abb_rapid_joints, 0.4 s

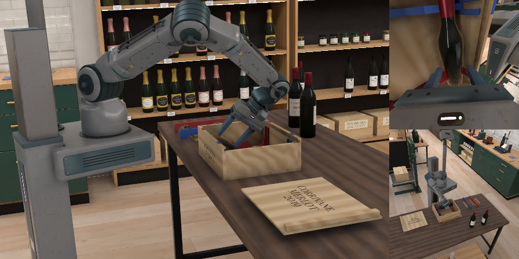R joints 67 60 50 98 -26 81 -73, 402 -192 900, -47 46 -75, -76 21 61, 63. Torso joints 551. Base. Camera -412 -1408 1306, 48 84 -25, 86 -50 -5
MoveAbsJ [67.1,60.1,50.0,97.9,-26.1,81.4,-73.4], vmax, fine, tool0;
g_MoveTo 62.6;
Set_torso [551.1];
Set_base [0.0,0.0,0.0];

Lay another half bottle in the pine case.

MoveAbsJ [69.0,52.0,55.2,96.3,-20.8,89.7,-73.3], vmax, fine, tool0;
Set_torso [550.2];
